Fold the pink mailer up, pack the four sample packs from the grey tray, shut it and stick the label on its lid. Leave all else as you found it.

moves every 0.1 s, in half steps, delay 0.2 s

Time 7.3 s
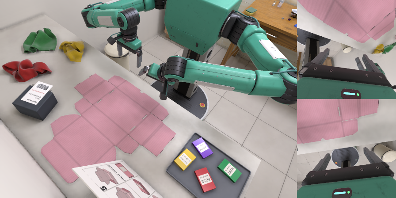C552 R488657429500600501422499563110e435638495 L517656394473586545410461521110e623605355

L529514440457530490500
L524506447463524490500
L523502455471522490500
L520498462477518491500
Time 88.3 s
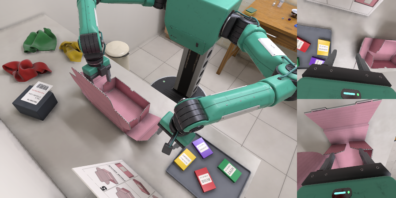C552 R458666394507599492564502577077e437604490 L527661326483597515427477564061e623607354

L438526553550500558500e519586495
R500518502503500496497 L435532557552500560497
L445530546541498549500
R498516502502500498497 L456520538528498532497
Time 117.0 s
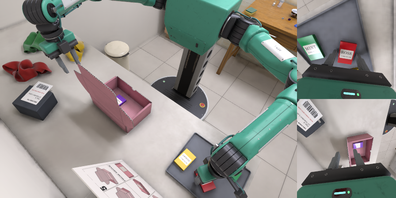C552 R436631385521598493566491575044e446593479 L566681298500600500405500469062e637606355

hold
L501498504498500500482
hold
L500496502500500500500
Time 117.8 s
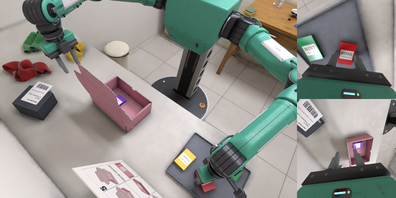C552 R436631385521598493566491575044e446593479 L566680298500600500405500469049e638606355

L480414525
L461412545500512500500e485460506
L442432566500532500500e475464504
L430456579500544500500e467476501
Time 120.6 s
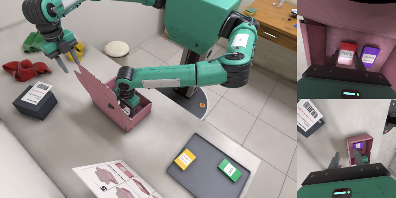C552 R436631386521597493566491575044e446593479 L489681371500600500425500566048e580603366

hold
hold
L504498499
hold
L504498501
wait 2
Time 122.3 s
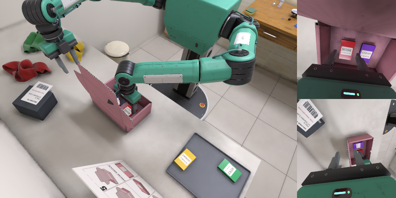C552 R436631386521597493566491575044e446593479 L490667370500600500425500566062e583595366

L574460440500464500500
L589486428500458500500
L592498427500458500500
L589500428500458500500e575500483
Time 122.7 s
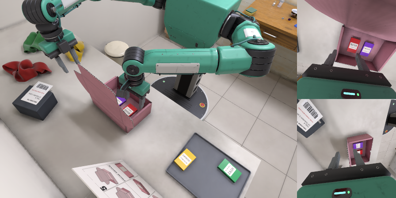C552 R435631386521597493566491575044e446593479 L501654360500600500414500551062e598589362

L589502432500460498500e575502487
L593504433500460498500e572506488
L595506435500460500500e574508491
L596506439500456500500e576508495
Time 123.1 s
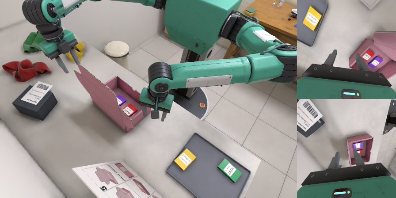C552 R436631386521597493566491575044e446593479 L521654344500600500402500522062e616589359

L597508446500454500500e575508499
L601510448500454500500
L602512450500454498500
L602514452500452498500
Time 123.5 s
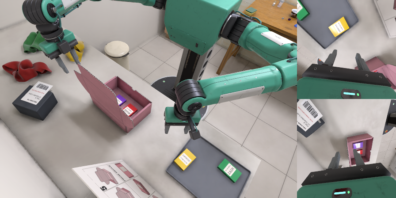C552 R436631385521597493566491575044e446593479 L543656330499600500401499488062e635591359

L602514454498452500500
L604516455498452500500e565514512
L602518454500452498500
L598526456500464498500
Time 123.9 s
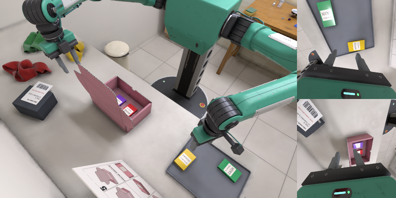C552 R436631385521597493566491575044e446593479 L566660319499600500412499453062e652595361

L593536459500478500500
L576538467500490500500
L556534476e524534504
L528520490
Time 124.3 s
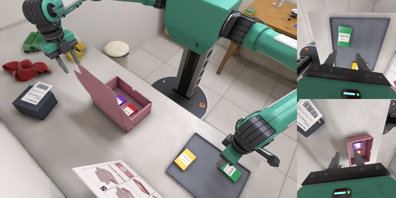C552 R436631385521598493566491575044e446593479 L587667309499600500426500433062e664601364

L508506499
L500496502498500500500
L499496504
hold
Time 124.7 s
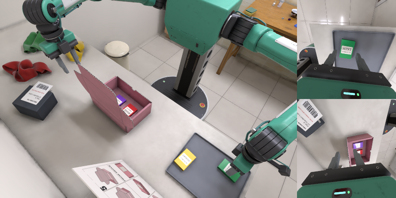C552 R436631385521598493566491575044e446593479 L592671306500600500426500433062e666604364

hold
hold
L497496504
L495496503
hold
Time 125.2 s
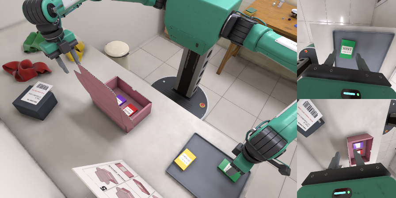C552 R436631385521598493566491575044e446593479 L592671307500600500426500433062e666604364

hold
hold
L502512502
L502526500500498500500
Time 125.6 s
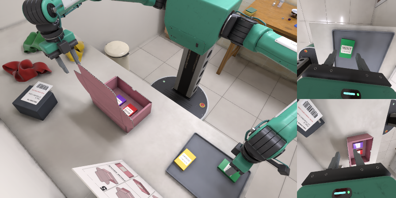C552 R436631385521598493566491575044e446593479 L592671307500600500426500433062e666604364

L502532500
L500530502
L500524502
L499518504
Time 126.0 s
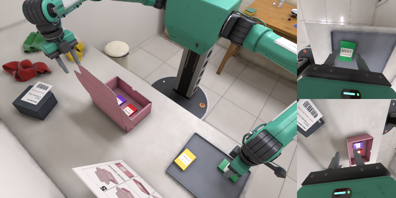C552 R436631385521598493566491575044e446593479 L592678306500600500427500432062e665606363

L499508504
hold
hold
L502496502500500500482
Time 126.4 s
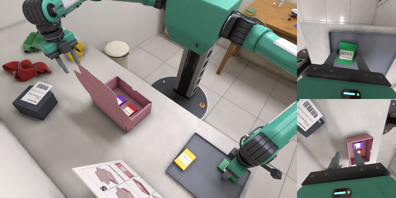C552 R436631385521598493566491575044e446593479 L592681306500600500427500432062e665607363

hold
L500498502
hold
L500494502
L500480502500500500495
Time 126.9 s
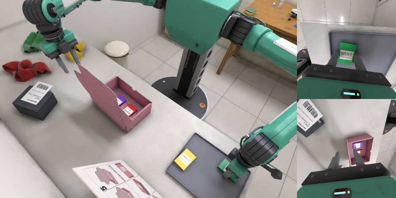C552 R436631385521598493566491575044e446593479 L592681306500600500427500432049e665607363

L495460503
L480428513
L458406524500504500500e476464496
L430422536500524500500e457462490
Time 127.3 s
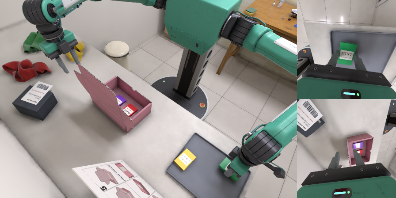C552 R436631385521598493566491575044e446593479 L590672307499600500427500432048e665605363

L408450545500544498500e440470483
L397470552500554498500e426478479
L393480553500556500500e422482480
L393484553500556502500e423482485
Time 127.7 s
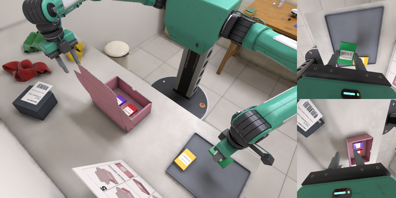C552 R436631385521598493566491575044e446593479 L572660316501600500410501456048e654598361

L395484555500556502500
L395484555500554500500
L395484555500554500500
L396488559500552502500e410488497
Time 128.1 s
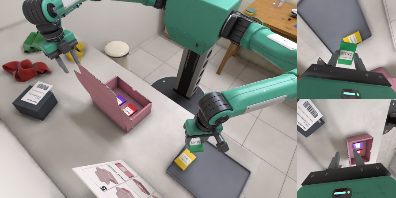C552 R436631385521598493566491575044e446593479 L548657328500600500400500497048e637594358

L400490562500548502500
L403490567500536500500
L406494573500526500500
L406496577500522502500
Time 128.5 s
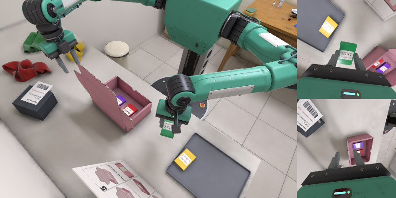C552 R436631386521598493566491575044e446593479 L526655341500600500405500532048e617592358

L410498578500520502500e411496517
L412500578500520500500e408496523
L412500578500520500500e405502526
L412500578500520502500e407506531
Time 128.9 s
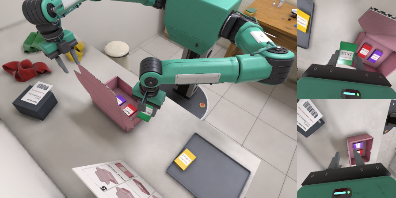C552 R436631386521598493566491575044e446593479 L505655358500600500412500547048e598591362

L412500578500520502500e408508537
L412500578500522502500
L416510573500520502500
L440548552500514500500
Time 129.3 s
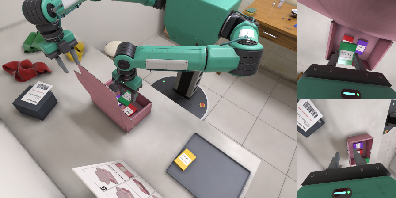C552 R436631386521597493566491575044e446593479 L485655375500600500420500561048e578592370

L465584529500508500500
L488590510
L500574500
L504548499e492526499
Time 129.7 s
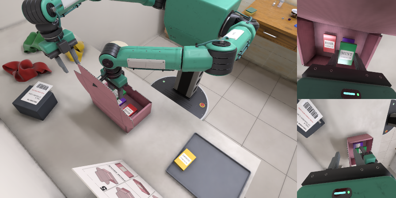C552 R435632386521597493566491575044e446593479 L475671383501600500425500566048e567601374

L504524501e494512501
L502508502
L502502500
hold
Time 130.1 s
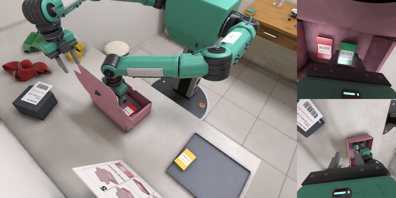C552 R436631386521597493566491575044e446593479 L475678383500600500425500566048e566604373

hold
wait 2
L504498501
L506498501
L506498501
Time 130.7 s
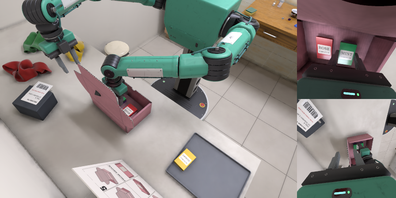C552 R436631386521597493566491575044e446593479 L475678383500600500425500566048e567604373

hold
hold
L502498500500500500540
L502498500500500500540
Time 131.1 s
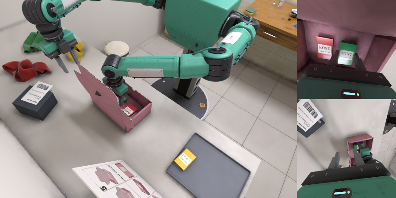C552 R436631386521597493566491575044e446593479 L476678383500600500425500566048e567604373

L502498500500500500527
hold
L504494503
L504458503
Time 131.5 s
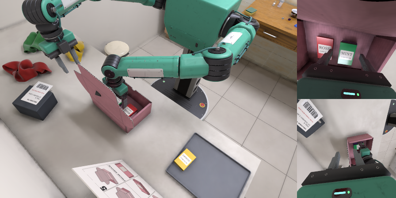C552 R436631386521597493566491575044e446593479 L476678383500600500425500566090e567604373

L504410499
L516390490500496502500
L532396478500492502500
L555432456500484500500e549464481
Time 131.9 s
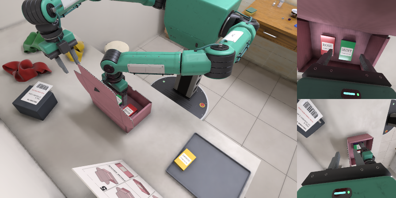C552 R435631386521597493566491575044e446593479 L476665382500600500425500566090e570596373

L578470435500472498500e569480468
L590492426500468498500e578492463
L592498425500470500500e584498464
L592500427500470500500e584502468
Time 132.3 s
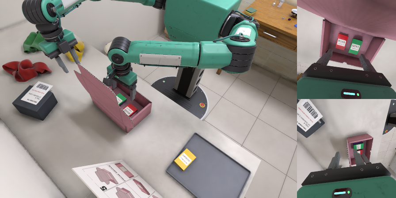C552 R435631386521597493566491575044e446593479 L489653371500600500415500553090e585590367

L591500429500468500500e581504474
L591502429500468500500e578508477
L589502428500470500500e575508483
L590504426500468500500e571508486
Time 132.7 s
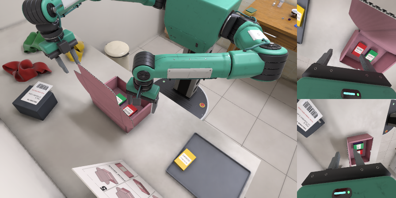C552 R436631386521597493566491575044e446593479 L509654355500600500405500531090e605590360

L587506428500462498500e566510490
L577512432500444498500e553510494
L565518441500426500500e541510496
L552522451500416500500e531512496
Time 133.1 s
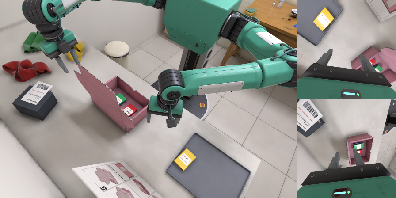C552 R436631386521597493566491575044e446593479 L529655338500600500400500503090e621592358

L544524460498414500500e519508497
L545534458498432498500e517514496
L550542451500452500500e519522495
L548544450500474500500
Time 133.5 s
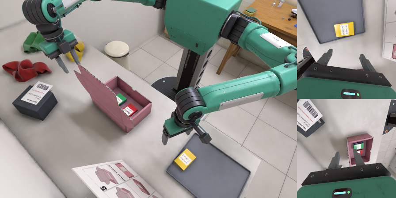C552 R436631385521597493566491575044e446593479 L540661327500600500417500444090e629594357

L543540458
L526524476
hold
L500496502
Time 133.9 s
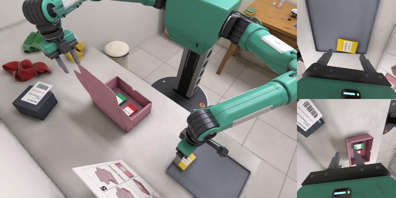C552 R436631385521598493566491575044e446593479 L550671316500600500427500431090e633598356

hold
hold
hold
hold
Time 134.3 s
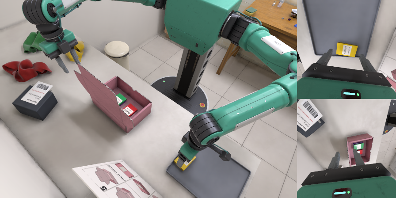C552 R436631385521598493566491575044e446593479 L550671316500600500427500431090e633598356

L497498504
hold
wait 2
L499512504
L499526504
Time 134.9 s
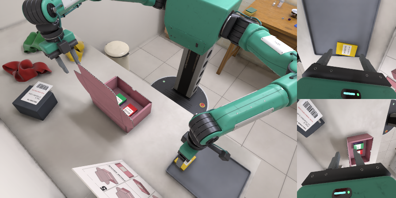C552 R436631385521598493566491575044e446593479 L550671316500600500427500432090e633598356

L500532502
L500530502
L499526504
L501518504
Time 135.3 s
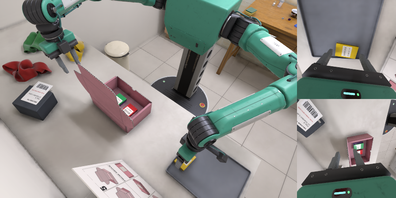C552 R436631385521598493566491575044e446593479 L549677316500600500427500432090e632601356

L502508502
hold
L500498502
hold
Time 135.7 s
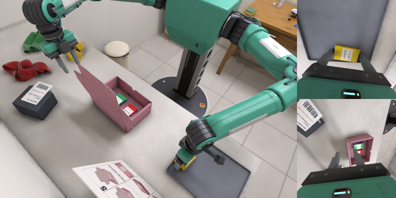C552 R436631385521598493566491575044e446593479 L549681316500600500427500432090e632603355

L500498502500500500482
hold
hold
hold
L502494502
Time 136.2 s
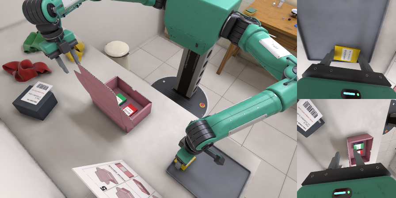C552 R436631385521598493566491575044e446593479 L549681316500600500427500432076e632603355

L502480502500498500495
L497460506
L487430518e491468507
L473408532e482456510
L454412552500498500500e470456510
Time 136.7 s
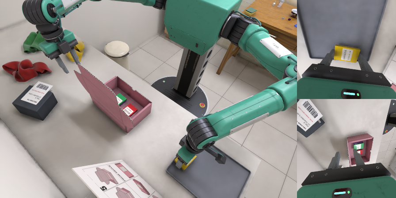C552 R436631385521598493566491575044e446593479 L549675317500600500428500431076e632599356

L439434568500494500500e456464508
L428454576500492500500
L422470577500492500500
L418480577
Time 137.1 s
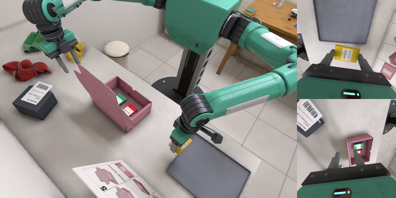C552 R436631386521598493566491575044e446593479 L538658329500600500430500429076e625590358

L416488578500498500500
L416494577500498500500e417490514
L414498574500498500500e414492518
L414500574e412500519
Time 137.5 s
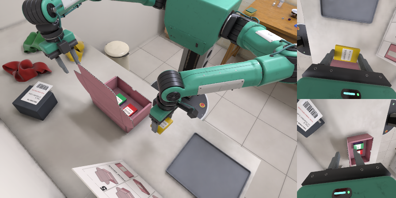C552 R436631385521598493566491575044e446593479 L519655346500600500432500426076e609587361

L414502574e412502523
L414504574500498502500e411502529
L419514569
L444550548
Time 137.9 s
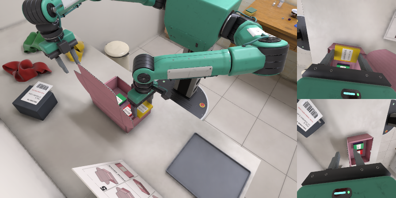C552 R436631386521597493566491575044e446593479 L500656362500600500433500426076e590585366

L474584524
L493588507
L502572502
L504544501
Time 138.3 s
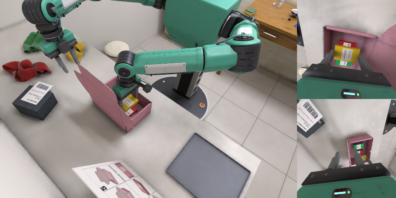C552 R435631386521597493566491575044e446593479 L489669371500600500433500425076e580593368

L504524501
L502510500
hold
hold
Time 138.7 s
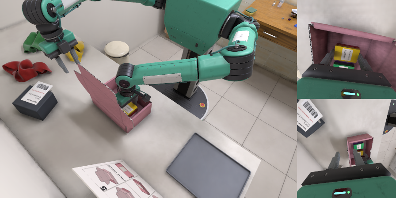C552 R436631386521597493566491575044e446593479 L489678371500600500433500425076e579597367

hold
hold
L504498501
hold
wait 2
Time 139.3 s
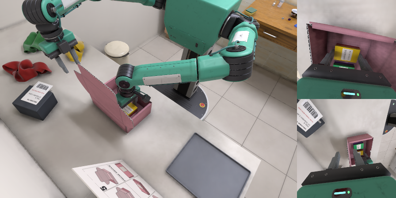C552 R436631386521597493566491575044e446593479 L489678371500600500434500425076e580597367

L502498500500500500514
hold
hold
hold
L506472501
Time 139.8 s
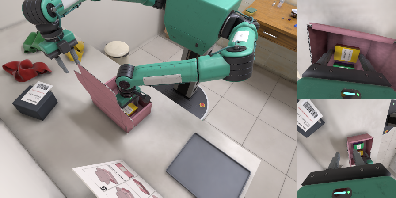C552 R436631386521597493566491575044e446593479 L489678371500600500434500425090e580597367

L512426502e511462506
L518394499e521446507
L523388495e525452506
L532396478504498501500e537466497
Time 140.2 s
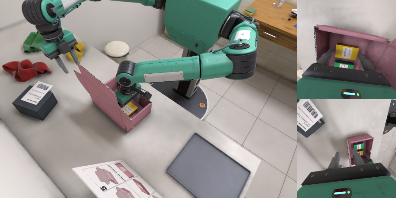C552 R436632385521597493566491575044e446593479 L491668370500600500434500425090e583589368

L543408458510498503500e550478489
L551418443511500506500e557486484
L555424439511500506500e555490486
L550426437514500504500
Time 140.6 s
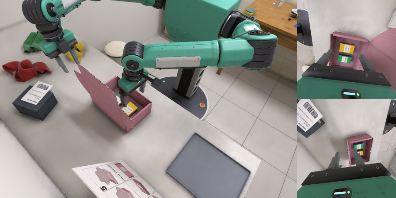C552 R435632386521597493566491575044e446593479 L498646364498600504434501425090e595583366

L539430431514500504500
L507448424511498506500
L464474418511498506500
L440498428510500503500
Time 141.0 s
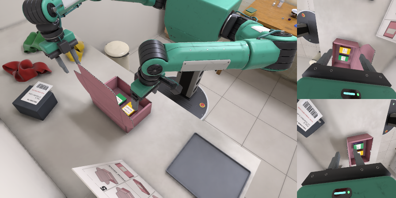C552 R436631386521598493566491575044e446593479 L507630348493599514434506425090e601582364

L439508445506500503500
L459506466
hold
L500500502
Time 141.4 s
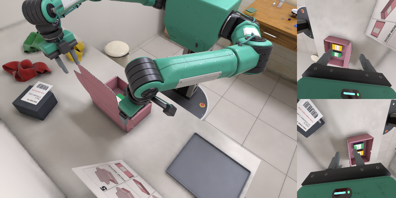C552 R435632385521597493566491575044e446593479 L496630333490597521434510425090e581590369

hold
hold
L500500502500500500500
R502502502500500500490 L501500504500500500460
